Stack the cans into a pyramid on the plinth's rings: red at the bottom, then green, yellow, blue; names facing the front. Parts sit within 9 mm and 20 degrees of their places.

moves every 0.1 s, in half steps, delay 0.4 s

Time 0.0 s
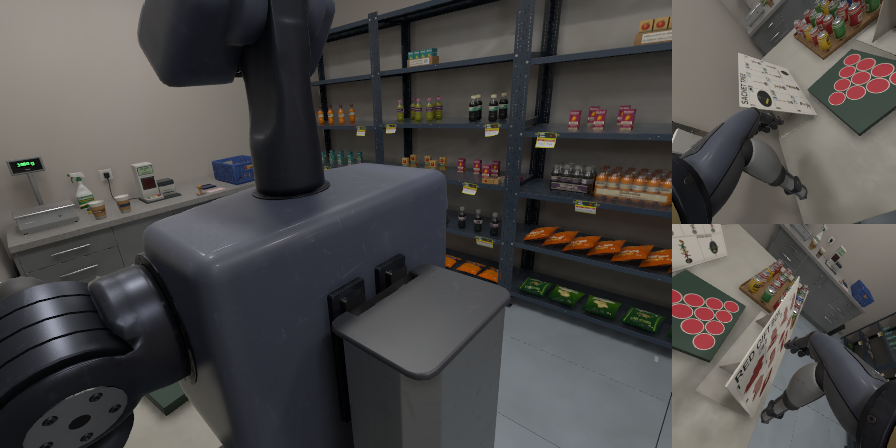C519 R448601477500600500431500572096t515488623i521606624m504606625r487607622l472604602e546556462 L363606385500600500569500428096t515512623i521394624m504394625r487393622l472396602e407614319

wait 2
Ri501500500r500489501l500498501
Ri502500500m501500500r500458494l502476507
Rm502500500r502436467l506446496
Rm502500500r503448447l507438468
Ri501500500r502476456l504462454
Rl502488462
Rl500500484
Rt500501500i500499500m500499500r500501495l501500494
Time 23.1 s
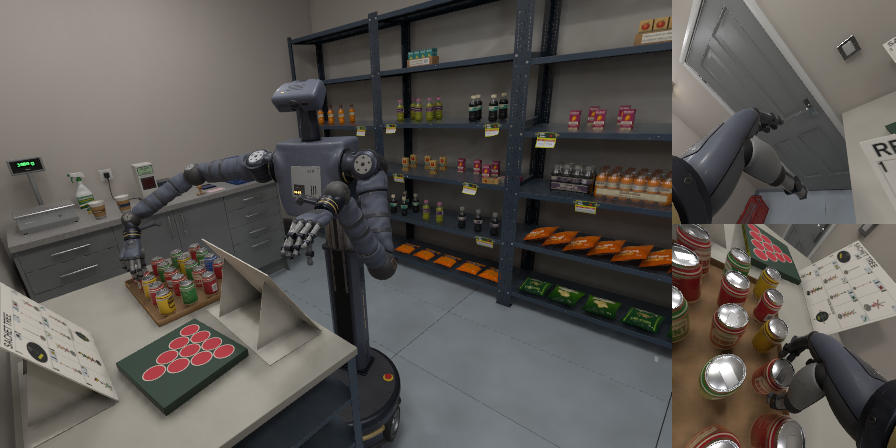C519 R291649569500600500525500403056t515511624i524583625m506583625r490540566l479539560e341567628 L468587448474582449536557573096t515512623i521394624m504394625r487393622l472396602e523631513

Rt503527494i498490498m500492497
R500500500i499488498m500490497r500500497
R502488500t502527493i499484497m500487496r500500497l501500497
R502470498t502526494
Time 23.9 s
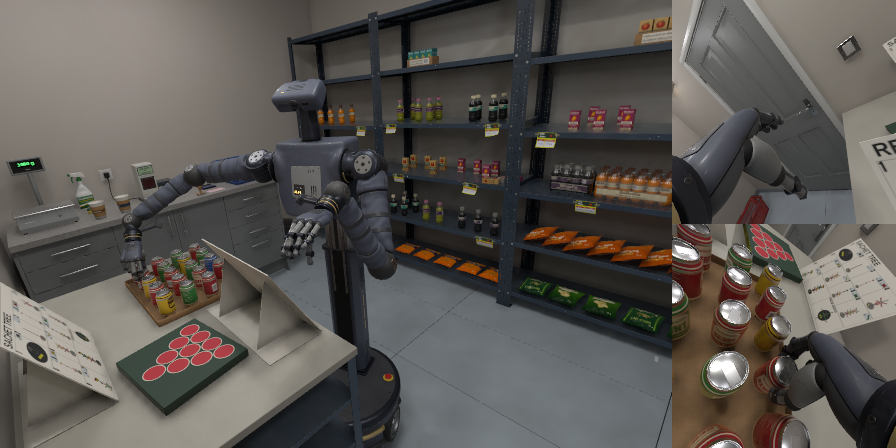C519 R291648570500600500525500403045t515517624i524578625m506576625r490540562l479539556e342565629 L468587448475582449536557573096t515512623i521394624m504394625r487393622l472396602e523631513

R516416477502508500500
R531448451500512500500
R550476423500516500500m500488497r500501499l500501499
R563492402500518500500
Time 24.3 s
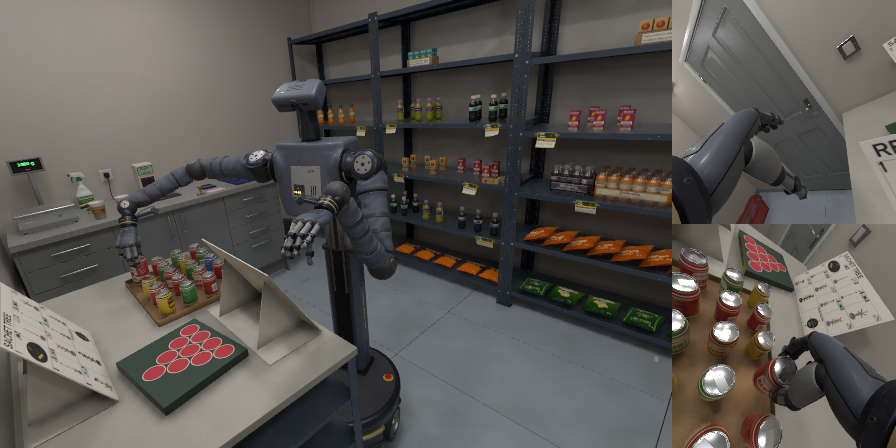C519 R291626569500600500525500403045t515517624i524578625m506576625r490540559l479539553e344560636 L468587448474582449536557573096t515512623i521394624m504394625r487393622l472396602e523631513

R571500393498520498500
R574502388498520498500r499501499l500501499
R574502388500520500500
R572500388500520500500e480516449
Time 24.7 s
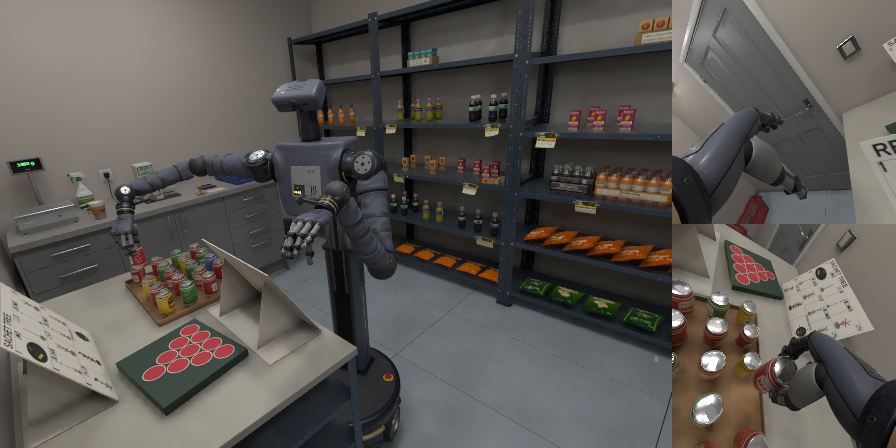C519 R299619557500600501515501401045t515517624i524578625m506576625r490541557l479541552e344558637 L468587448475582449536557573096t515512623i521394624m504394625r487393622l472396602e523631513

R572500390498520500500e480512437
R572500390498520500500
R572502390500520500500
R572500390500520498500
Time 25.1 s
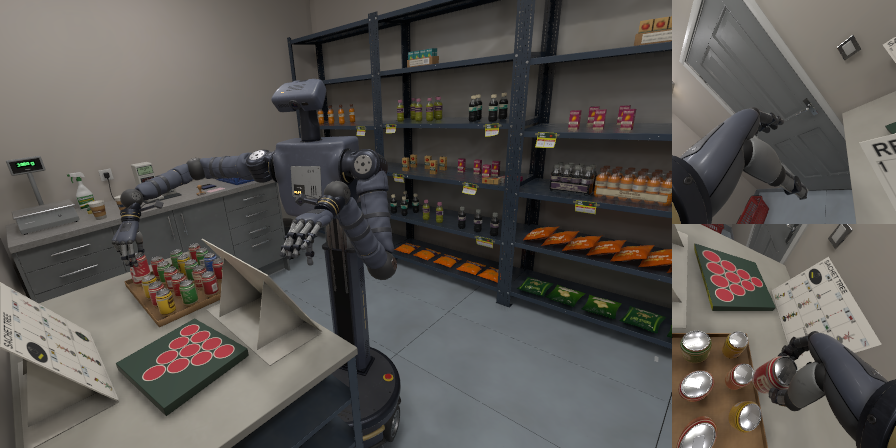C519 R316620530500600501499501400045t515517624i524578625m506576625r490542556l478542551e341562628 L468587448475582449536557573096t515512623i521394624m504394625r487393622l472396602e523630513

R572500388500520500500
R572500390500520500500
R572500390498520500500e509510388
R571500391498520500500
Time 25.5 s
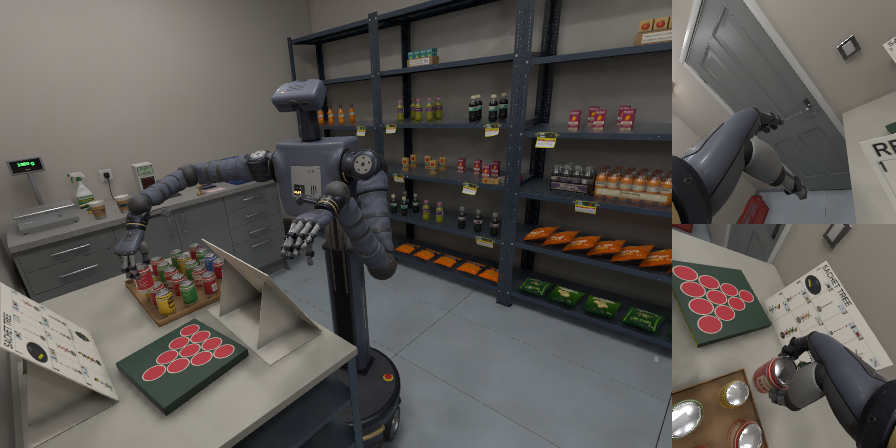C519 R332620506500600501485501401045t515517624i524578625m506576625r490542556l478542551e338566610 L468587448475582449536557573096t515512623i521394624m504394625r487393622l472396602e523631513

R572502390500520500500
R571510393500520500500
R565530402498518500500
R553554418498516500500
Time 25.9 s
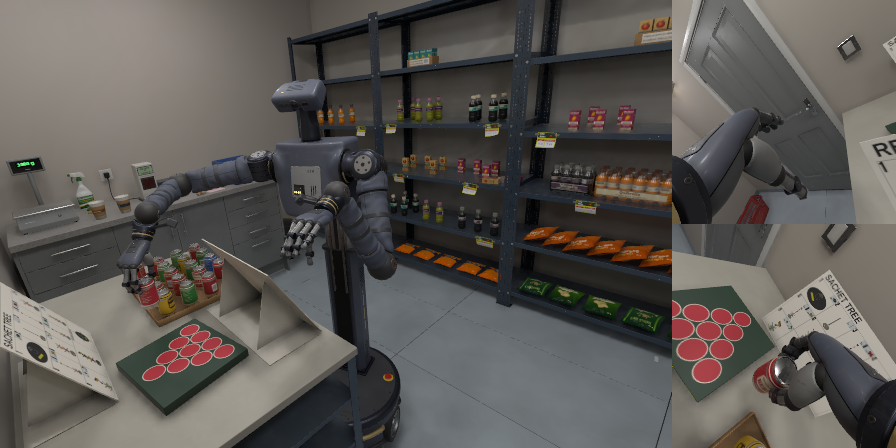C519 R347621482500600500470500404045t515517624i524578625m506576625r490542556l478542551e340569585 L468587448475582449536557573096t515512623i521394624m504394625r487393622l472396602e523631512

R535572450e540530441
R516576479500504500500
R501556496
R498534502t503527494r500501499
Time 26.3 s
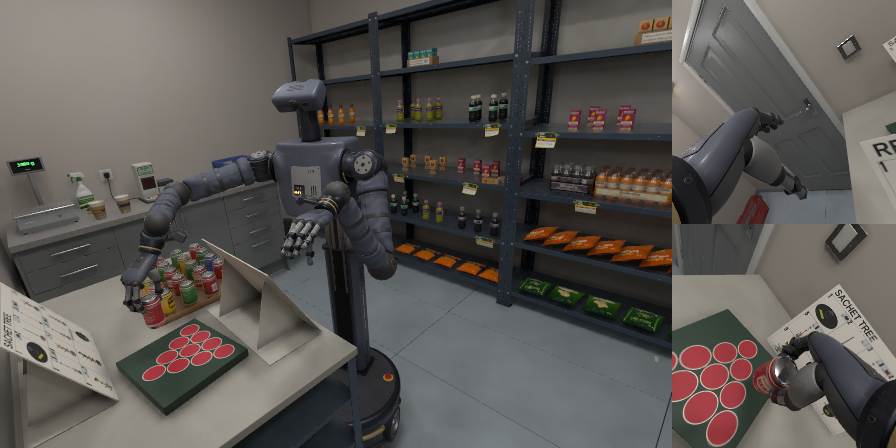C519 R361627461500600500458500409045t515517624i524578625m506576625r490542556l478542551e350574562 L468587448475582449536557574096t515512623i521394624m504394625r487393622l472396602e523631512

hold
R500502502
hold
hold
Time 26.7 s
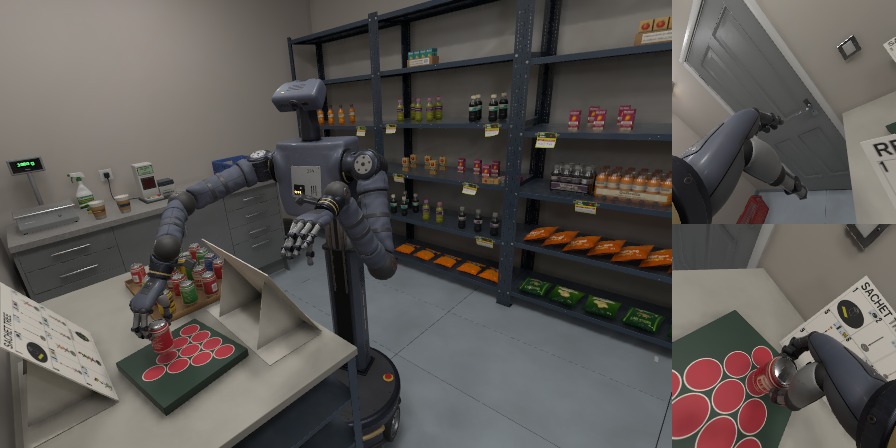C519 R363639458500600500456501410045t515517624i524578625m506576625r490542556l478542551e354579558 L468587448474582449536557573096t515512623i521394624m504394625r487393622l472396602e523630513

hold
hold
R500508500
R500514502
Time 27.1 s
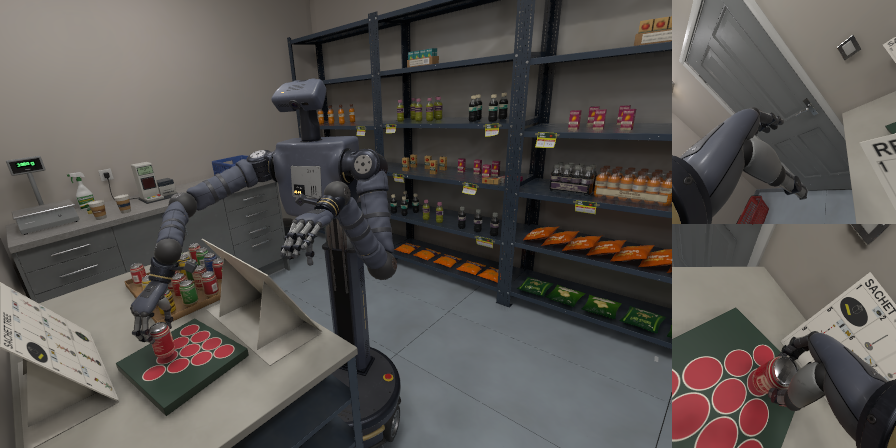C519 R363640458500600500456500410045t515517624i524578625m506576625r490543556l478542551e354579558 L468587448474582449536557573096t515512623i521394624m504394625r487393622l472396602e523630513

R500516502
R500512502t502521496i498488498m500491498
R500508502t501507499i499496499m500497499
R500504500t500499500i500501500m500501500
R500504500t500498500i500502500m500502500
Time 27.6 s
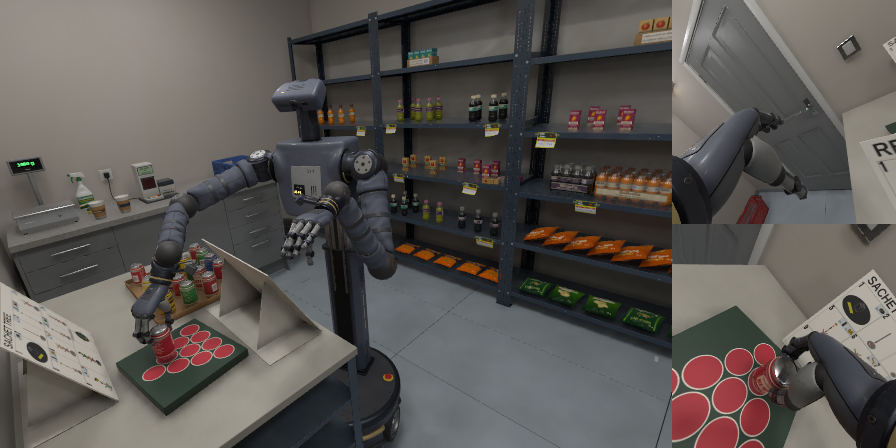C519 R363642458500600500456500410045t515517624i524578625m506576625r490543556l478542551e354580558 L468587448474582449536557573096t515512623i521394624m504394625r487393622l472396602e523630513

Rt500497500i500503500m500503500
Rt500496500i500504500m500504500
Rt500495500i500505500m500505500r500499504l500498504
Rt500497500i500502500l500499503
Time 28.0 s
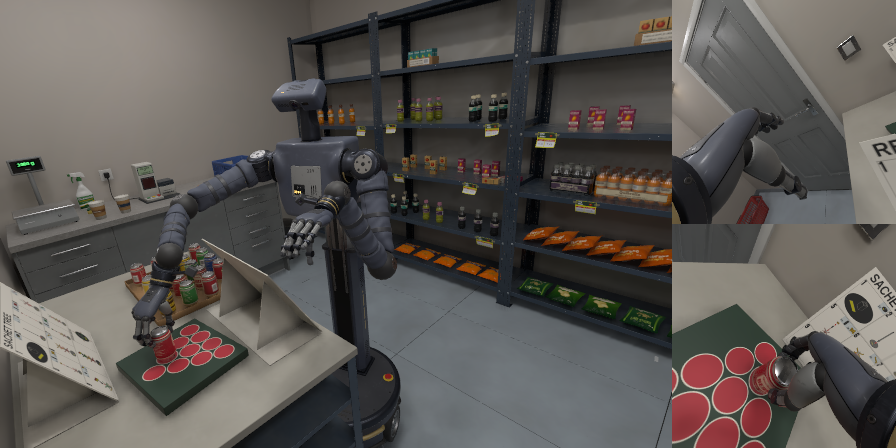C519 R363643458500600500456500410049t516514625i524579625m506578625r490543556l478542551e354581558 L468587448474582449536557573096t515512623i521394624m504394625r487393622l472396602e523630513

Rt500499500m500501500r500498507l501498506
R500490500t500498500i500501500m500503500r500499503
R500474498r500500502l500500503
R500448498r500500502l500500502
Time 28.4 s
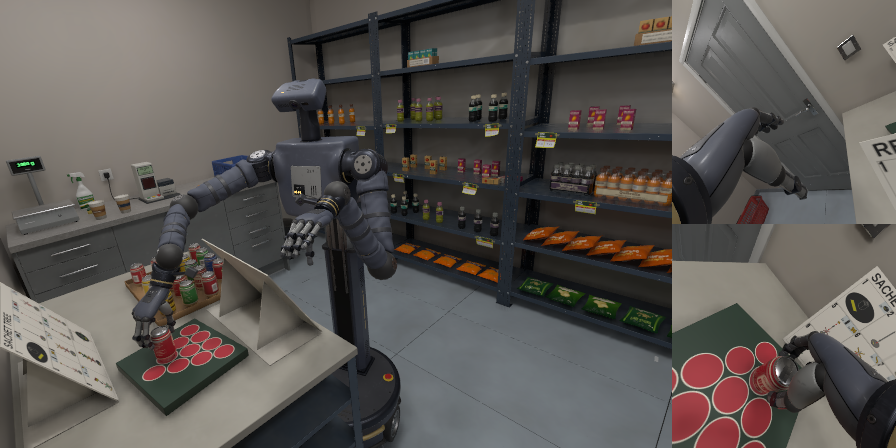C519 R363644458500600500456500410058t515510625i524584625m506583625r490542559l478540553e354581558 L468587448474582449536557573096t515512623i521394624m504394625r487393622l472396602e523631513

R500424502e486462503
R499424518500492502500r500500502l501499502e477460519
R502444540500482502500r500500502e468470543
R500456573500468500500
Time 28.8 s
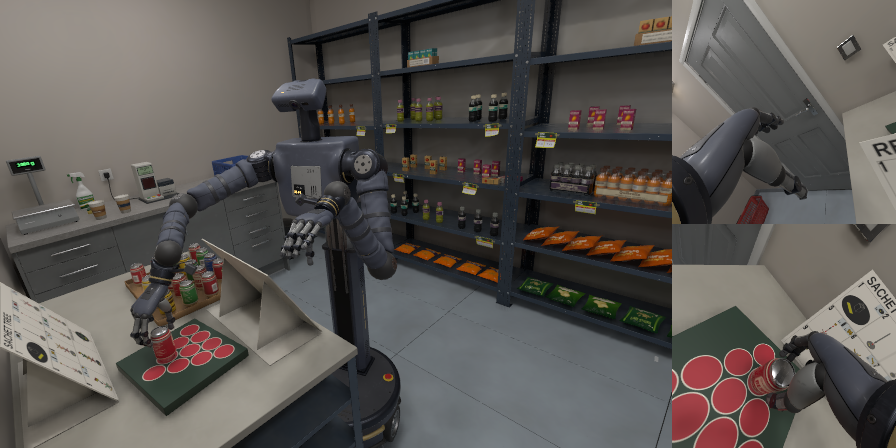C519 R363638458500600500456500410062t515508625i524585625m506585625r490541562l478540557e353579558 L468587448474582449536557573096t515512623i521394624m504394625r487393622l472396602e523630513

R500452604500452498500
R500446624500442498500r500500501
R501442630502440500500
R501442630502440500500
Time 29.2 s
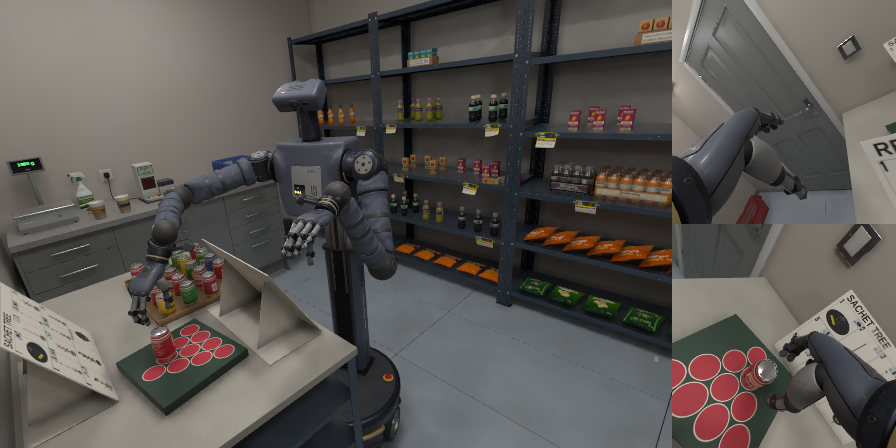C519 R363624469499600500473500404062t515508625i524585625m506585625r490541565l479539559e346572567 L468588448474582449536557574096t515512623i521394624m504394625r487393622l472396602e523631512

R502442628502440498500
R502444628502440498500
R501444630502438498500
R501444630502438500500
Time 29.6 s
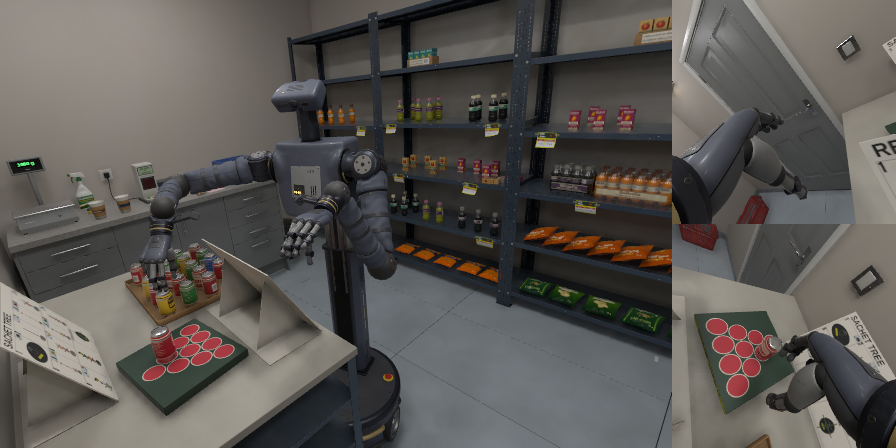C519 R363613494499600500511500401062t515508625i524585625m506585625r490541566l479539559e338566594 L468587448474582449536557573096t515512623i521394624m504394625r487393622l472396602e523631512

R501442630502440500500
R502444626502440498500
R501446622502442498500
R501470600502452498500
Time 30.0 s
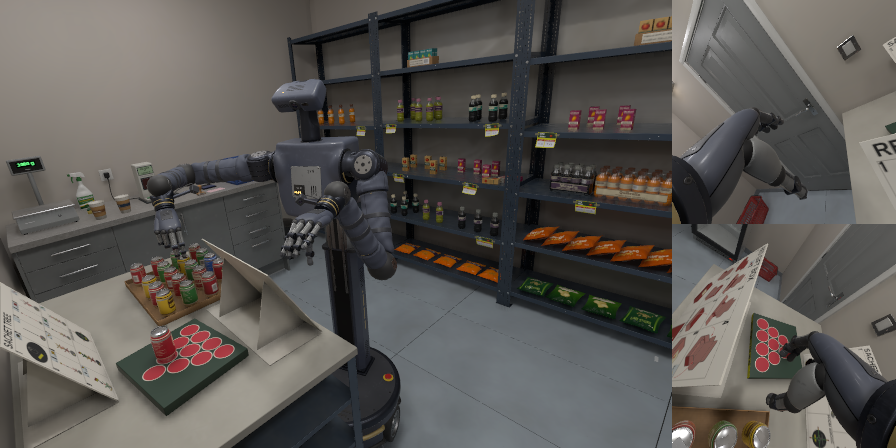C519 R363599525499600499557500418062t515508625i524585625m506585625r490541566l479539559e339561618 L468587448474582449536557573096t515512623i521394624m504394625r487393622l472396602e523631512

R501504569502466500500
R499544537502482500500
R498578513 L500500498
R498598502502498500500
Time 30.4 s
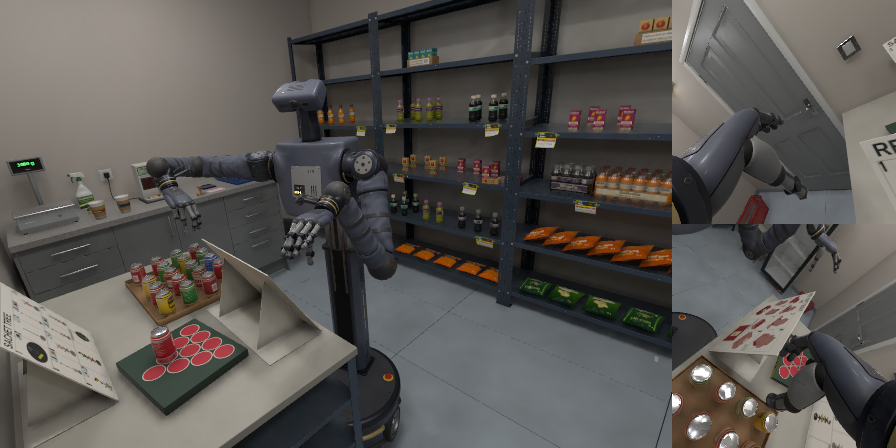C519 R364591548499600499584500445062t515508625i524585625m506585625r490541566l479539559e344558635 L468587448474582449536557573096t515512623i521394624m504394625r487393622l472396602e523631512

R498604500
R500604500
R500602500
R500600500
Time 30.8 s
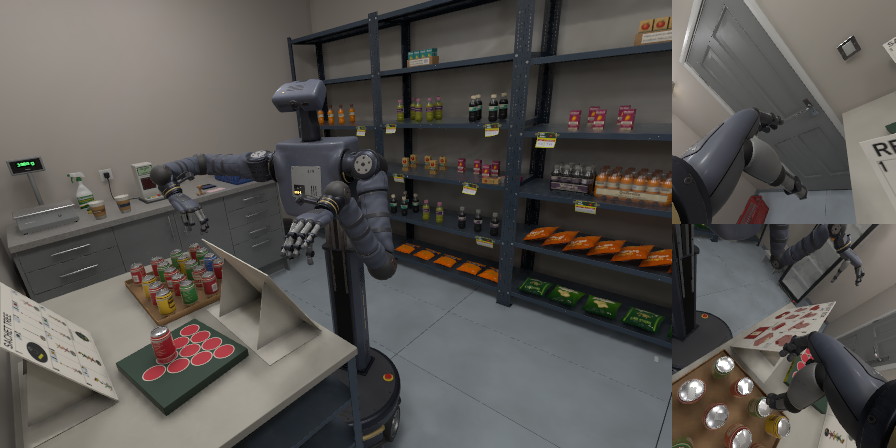C519 R364608551500600500587500450062t515508625i524585625m506585625r490541566l479539559e345557639 L468587448474582449536557573096t515512623i521394624m504394625r487393622l472396602e523631512

R500596500500500500500
R500574500
R500544500
R500520500
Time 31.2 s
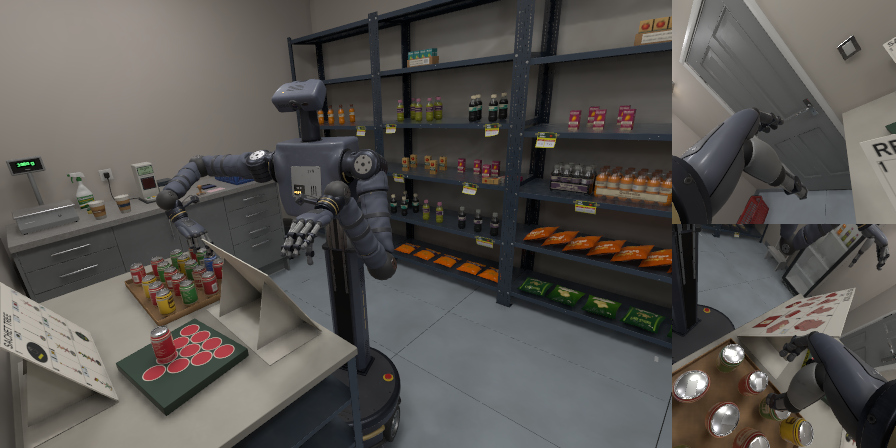C519 R364628551500600500587500450062t515508625i524585625m506585625r490541566l479539559e344559636 L468587448474582449536557573096t515512623i521394624m504394625r487393622l472396602e523631512

hold
hold
R500500500
hold
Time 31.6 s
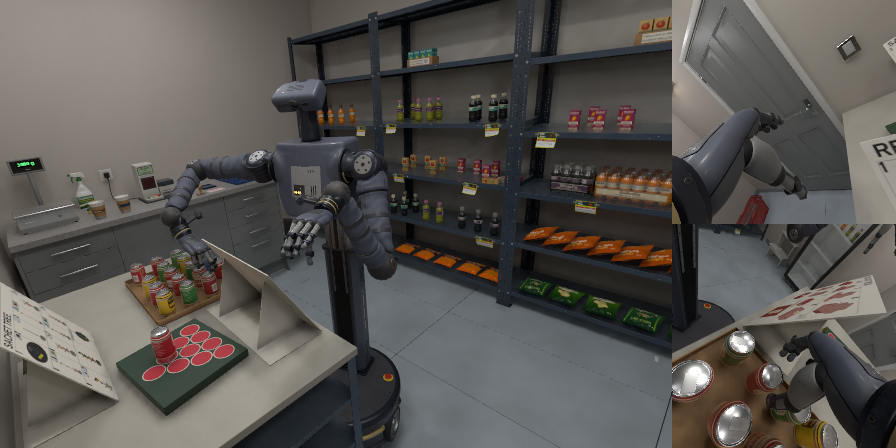C519 R363639551500600500587500450062t515508625i524585625m506585625r490541566l479539559e343562633 L468587448474582449536557573096t515512623i521394624m504394625r487393622l472396602e523631512

R500514502
R502538502i500499500m500499500
R502548500t500503500i500498500m500498500
R500542500t500508500i499496500m500496500r500500498l500501498
R500528500i500492500m500492500r500499500l500501500
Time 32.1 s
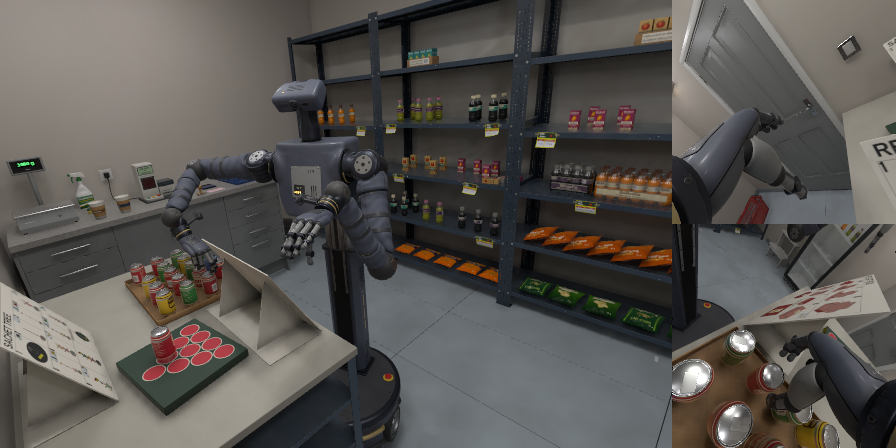C519 R363640551500600500587500450062t515508625i524585625m506585625r490541566l479539559e343562633 L468587448474582449536557573096t515512623i521394624m504394625r487393622l472396602e523631512

R500516500t499511500i500488500m500488500r500500501l500500501
Rt499510500i500489500m500488500r500500501
Rt500506499i499499499m500500499l501500500
Rt502517497i499496499m500497498r500500497l501500497
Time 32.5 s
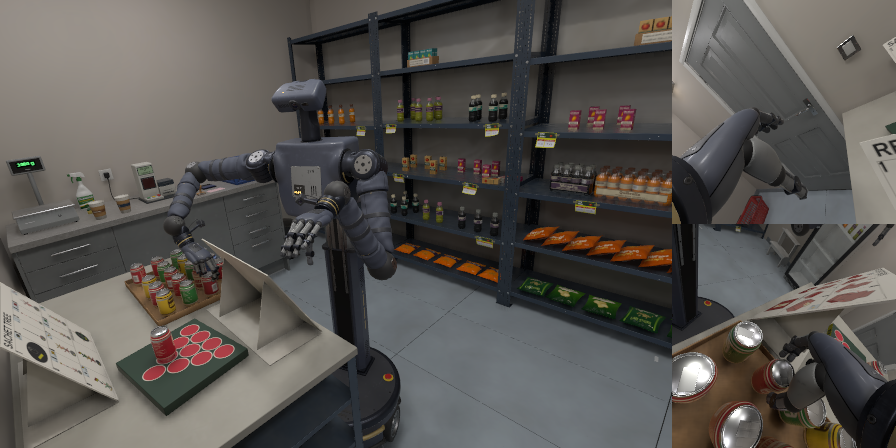C519 R364649551500600500587500450052t516514625i523581625m506581625r490540565l479539558e342565630 L468587448474582449536557573096t515512623i521394624m504394625r487393622l472396602e523631512

R498502500t503527494i499491498m500493497
Rt502525494i499488498m500490497r500500497
R500492500t502526494i498484498m500487497r500500497l500500497
R502478500m500486497r500500497
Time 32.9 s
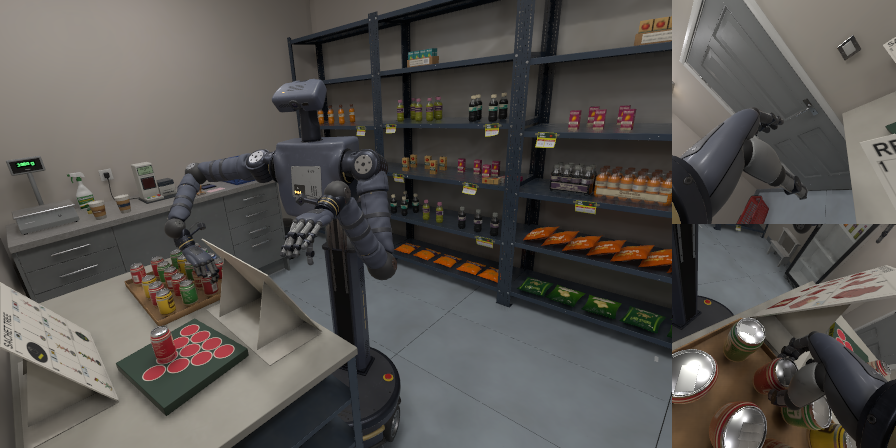C519 R364650551500600500587500450047t515516625i524578625m506578625r490540565l479539559e342565630 L468587448474582449536557573096t515512623i521394624m504394625r487393622l472396602e523631512

R502448500r500500497
R500414500m500487497r500500497l501501498
R500390500
R500382500r500501497l500501498
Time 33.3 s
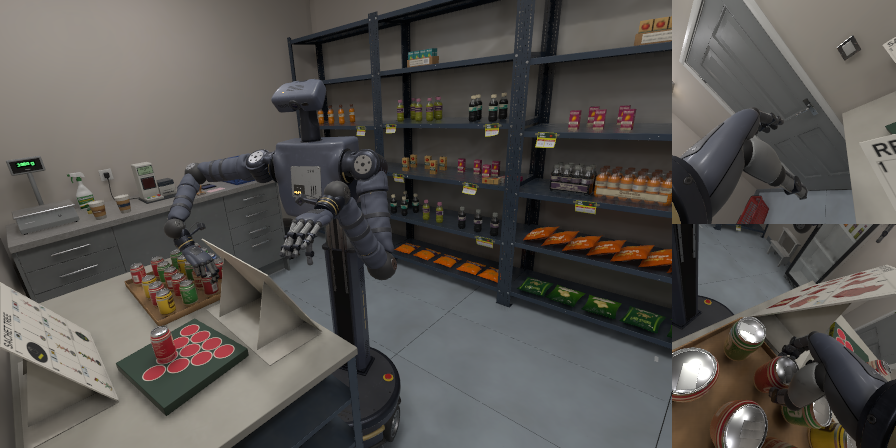C519 R363649552500600500587500450045t515518624i524578625m506578625r490540562l479539556e342565631 L468587448474582449536557573096t515512623i521394624m504394625r487393622l472396602e523631512

R502382500
R500384500
R500386500r499501499l500501499
R500386500
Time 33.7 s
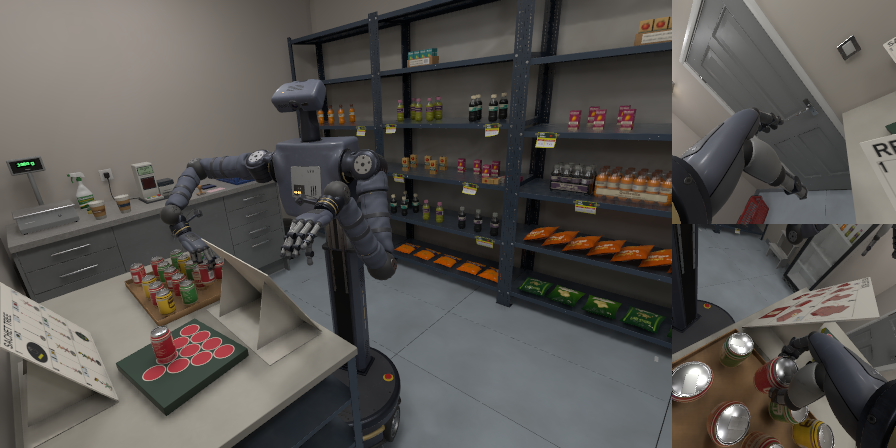C519 R363627551499600500587500450045t515517624i524577626m506577625r490540558l479540553e344559637 L468587448474582449536557573096t515512623i521394624m504394625r487393622l472396602e523631512

R502384500
R502384498r500502499
R500392488500508498500
R500402469500518498500
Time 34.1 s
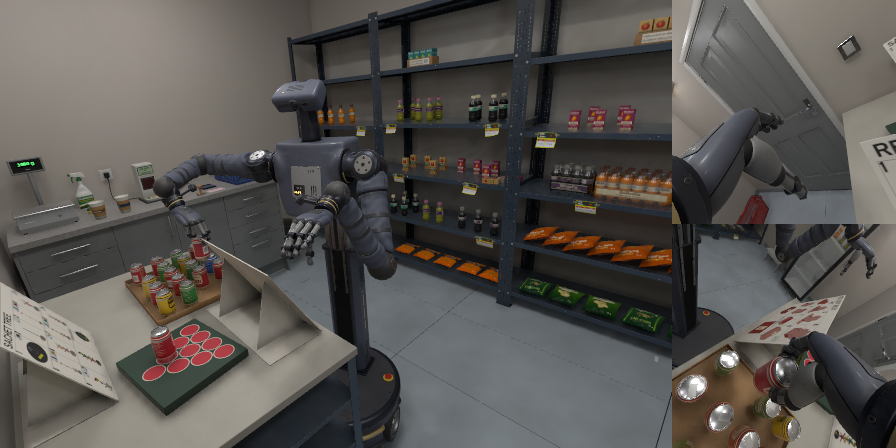C519 R363602552499600500587500450045t515517624i524577626m506577625r490541557l478541552e345557639 L468587448474582449536557573096t515512623i521394624m504394625r487393622l472396602e523631512

R498430439502536500500
R497464403502556500500e477502431 Le500500500
R497488378500570500500
R497496368498578500500
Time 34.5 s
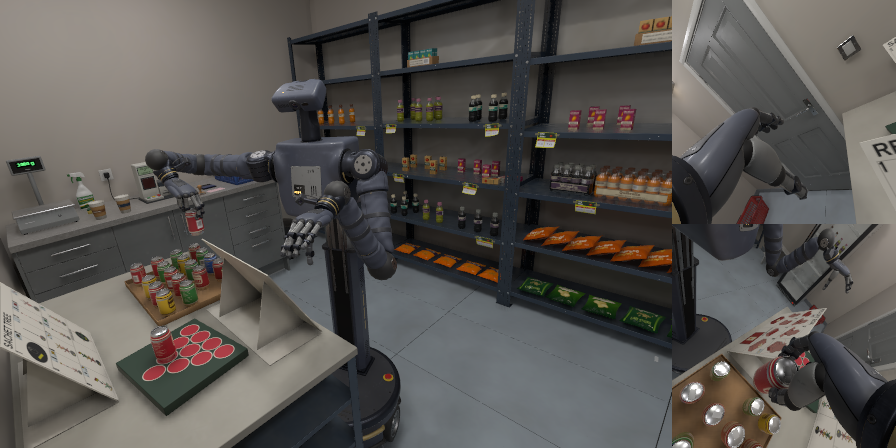C519 R364581550500600499584500446045t515517624i524577626m506577625r490543556l478541551e343557633 L468587448474582449536557573096t515512623i521394624m504394625r487393622l472396602e523631512

R499502366498582500500
R499500366498582502500
R498500364498582502500
R498500364498580502500
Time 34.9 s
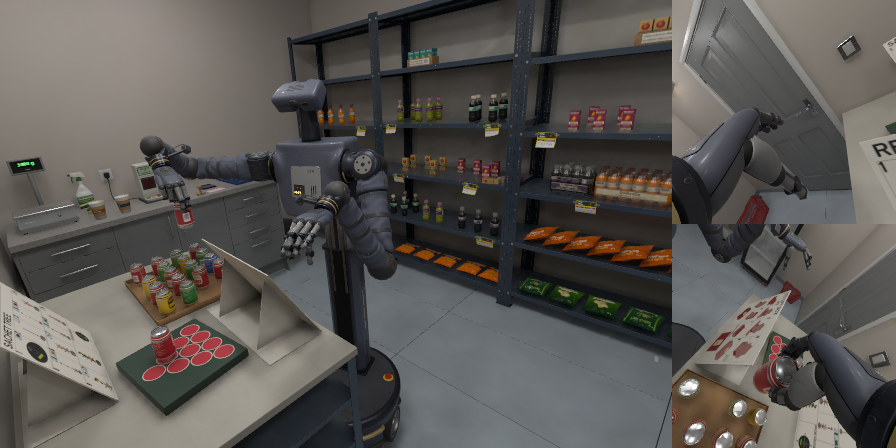C519 R363574529500600501554501416045t515517624i524577626m506577625r490543556l478541551e338558616 L468587448475582449536557573096t515512623i521394624m504394625r487393622l472396602e523631512

R498508364498580502500e525480365
R498516364498582502500e539476364
R496538364498582502500
R496566364498582502500
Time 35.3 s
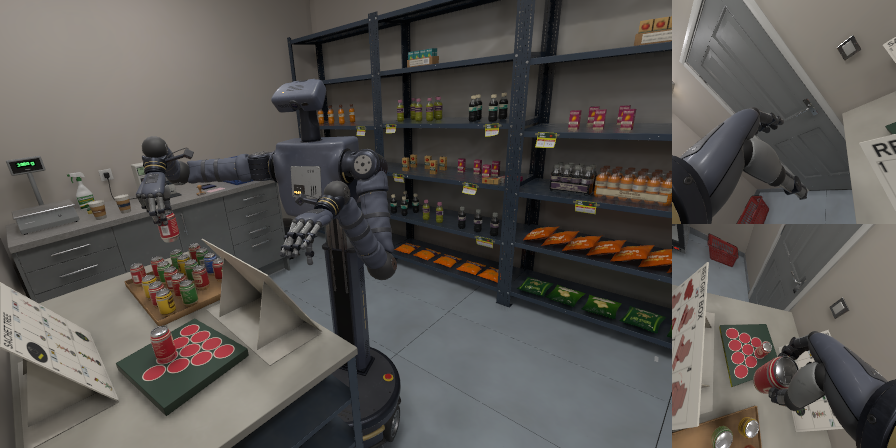C519 R362574500501600501497501400045t515517624i524577626m506577625r490543556l478541551e338556589 L468587448475582449536557573096t515512623i521394624m504394625r487393622l472396602e523631512

R496582376498574502500
R498582394498564502500
R497576409500556502500
R498582425501546504500
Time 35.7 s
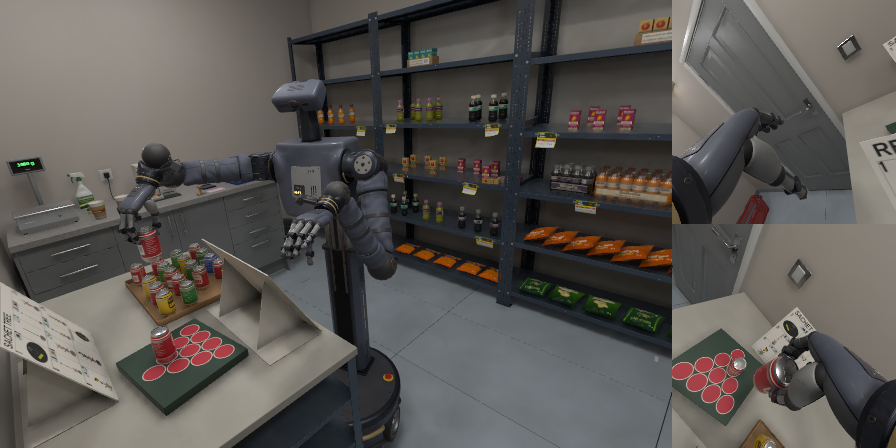C519 R362581467501600500435501424045t515517624i524577626m506577625r490543556l478541551e350554559 L468587448475582449536557573096t515512623i521394624m504394625r487393622l472396602e523631512

R499594441499538504500
R497602466498524502500e563540459
R497602486e531542482
R496602499e512546500
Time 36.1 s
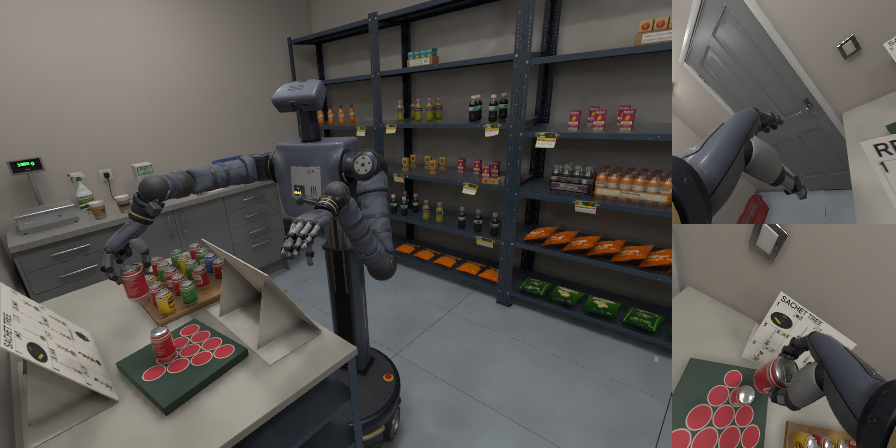C519 R361598446501600500409501458045t515517624i524577626m506577625r490543556l478541551e370559537 L468587448475582449536557573096t515512623i521394624m504394625r487393622l472396602e523631512

R496600503
R498594502
R502586502
R502562500
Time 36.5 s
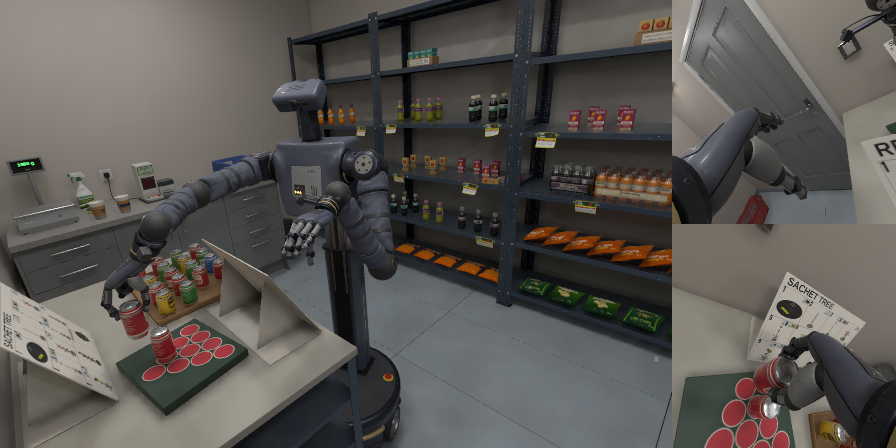C519 R361620441501600500405500468045t515517624i524577626m506577625r490543556l478541551e380568531 L468587448474582449536557574096t515512623i521394624m504394625r487393622l472396602e523631512

R500534500
R500514502
hold
hold
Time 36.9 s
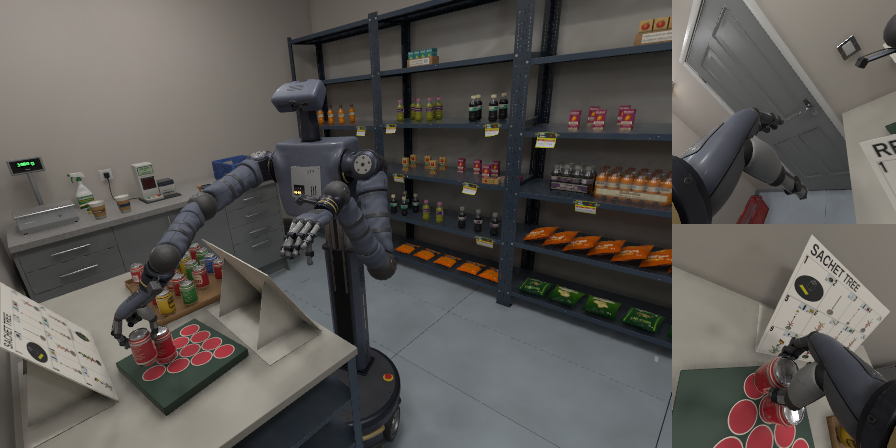C519 R361638442500600500405500468045t515517624i524577626m506577625r490543556l478541551e384577531 L468587448474582449536557574096t515512623i521394624m504394625r487393622l472396602e523631512

hold
R500506502
R501514506
R502516508
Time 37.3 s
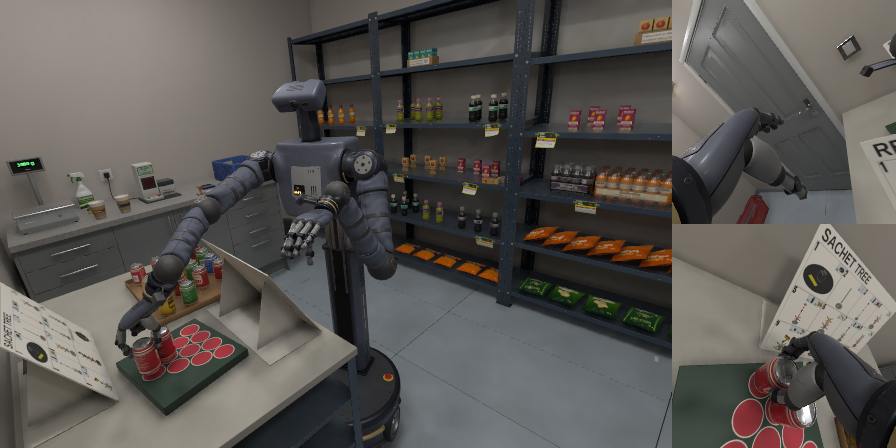C519 R361640442500600500405500468045t515517624i524577626m506577625r490543556l478541551e385578531 L468587448474582449536557573096t515512623i521394624m504394625r487393622l472396602e523631512

R501512506t502520496i499489498m500491498
R500506502t501507499i499496499m500497499
R500504500t500499500i500501500m500501500
Rt500498500i500502500m500502500
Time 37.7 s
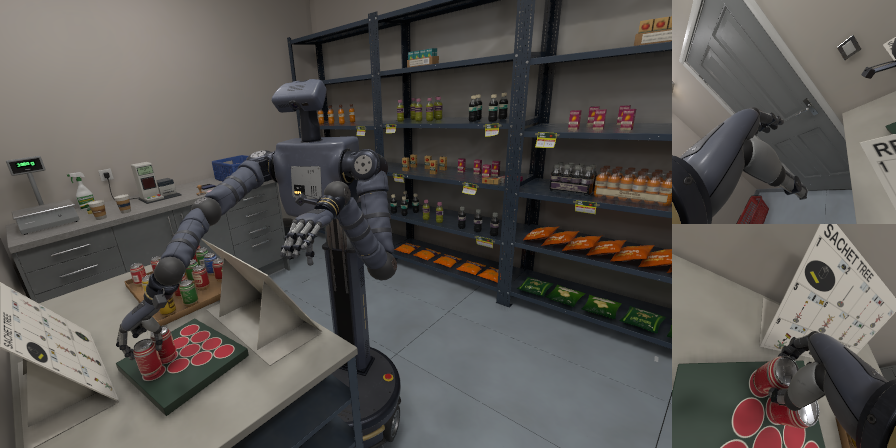C519 R361643443500600500405500468045t515517624i524577626m506577625r490543556l478541551e384579531 L468587448474582449536557573096t515512623i521394624m504394625r487393622l472396602e523631512

Rt500497500i500503500m500503500
Rt500496500i500504500m500504500
Rt500495500i500505500m500505500r500498503l500499502
Ri500503500m500503500r500497504l501498506
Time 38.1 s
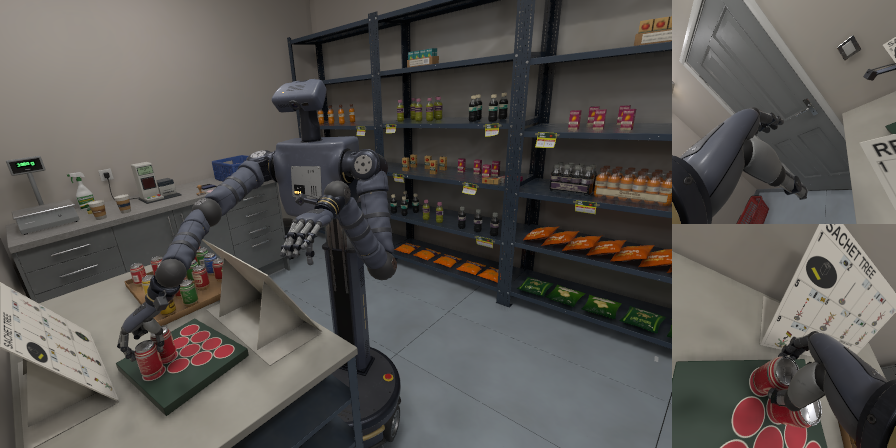C519 R361644443500600500405500468049t515515624i524579626m506579625r490543556l478541551e384580531 L468587448474582449536557573096t515512623i521394624m504394625r487393622l472396602e523631512

R500488502t500496500i500503500m500503500r500498506
R500468500t500498500l500499502
R498452500i500501500r500500502l500500502
R500448500r500500502l500500502
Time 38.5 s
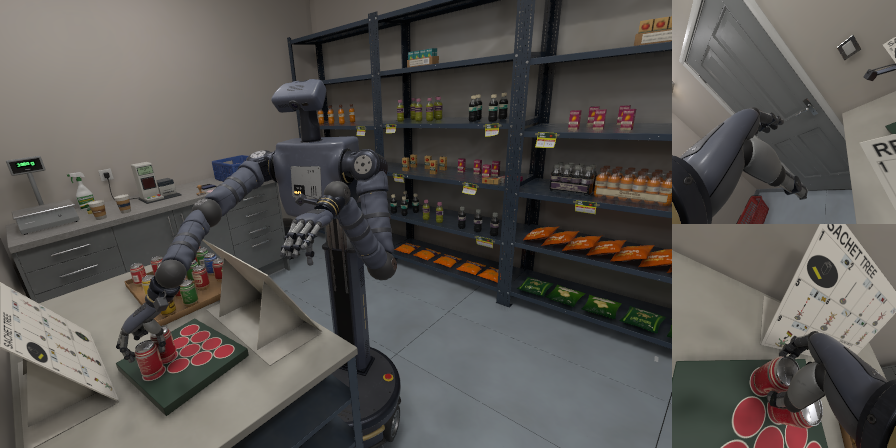C519 R361644443500600500405500468058t515510624i524584626m506583625r490541559l478540554e385580531 L468587448474582449536557573096t515512623i521394624m504394625r487393622l472396602e523631512

R500458500r500500502
R500478500r500500502
Rr500500502l501500501e497490496
Rr500500502
